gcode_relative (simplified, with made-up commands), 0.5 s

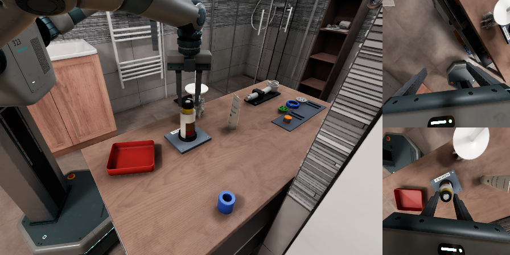R 670 -206 163, 0 0 -100, 100 -8 0, 46. L 563 216 252, 0 0 -100, 0 -100 0, 128. Camera 593 -798 491, 12 80 -59, 99 -14 2

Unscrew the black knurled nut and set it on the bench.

T1 G91 G1 X0.6 Y-0.4 Z0.8 A-0.1 B-0.1 C-7.2 S19.5
